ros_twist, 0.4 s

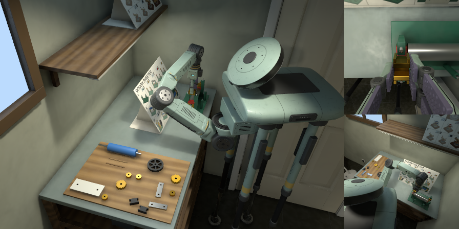R 310 -374 170, 0 0 -100, -43 -90 0, 23. Base. Camera 653 1026 1082, -13 -78 -61, -99 14 3

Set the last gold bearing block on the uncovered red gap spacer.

twist: {linear: {x: 0.000, y: 0.002, z: -0.077}, angular: {x: 0.00, y: 0.00, z: 0.00}}
gripper: {position: 0.012}
cmd_vel: {linear: {x: 0.000, y: 0.000}, angular: {z: 0.000}}
